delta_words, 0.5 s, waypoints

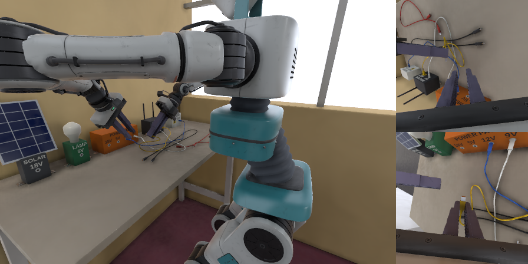R -202 260 764, -48 73 -49, 30 66 69, 11. L -277 236 711, 22 78 58, -27 62 -73, 21. Base. Camera 352, 1 30 95, 100 -2 0

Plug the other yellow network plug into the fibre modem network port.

R right 44 down 11 away 129 tipaway 12 cw 1 tipright 7 close 11 L left 9 up 5 near 29 tipnear 23 ccw 29 tipleft 2 B500500500
